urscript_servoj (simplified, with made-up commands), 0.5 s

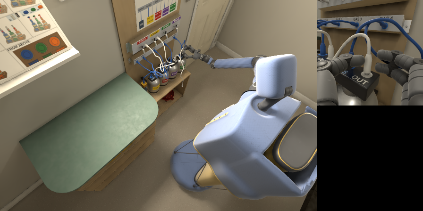R joints 35 65 -72 76 41 32 166, 877 -538 804, 82 55 16, 55 -83 8, 21, tips 0 -22 159, 15 22 160, -15 21 160. Torso joints 641. Base. Camera 135 553 1950, 33 -35 -88, -67 -74 5
servoj([0.6032, 1.1286, -1.2613, 1.3346, 0.7222, 0.5520, 2.8986])
rq_move(219)
set_thumb([0.000, -0.022, 0.159])
set_index([0.015, 0.022, 0.160])
set_middle([-0.015, 0.021, 0.160])
set_torso([0.641])
set_base([0.000, 0.000, 0.0000])

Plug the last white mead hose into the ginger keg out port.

servoj([0.6034, 1.1296, -1.2599, 1.3331, 0.7217, 0.5542, 2.8997])
rq_move(224)
set_thumb([0.000, -0.021, 0.159])
set_index([0.015, 0.020, 0.160])
set_middle([-0.015, 0.020, 0.160])
set_base([0.000, 0.000, -0.0001])
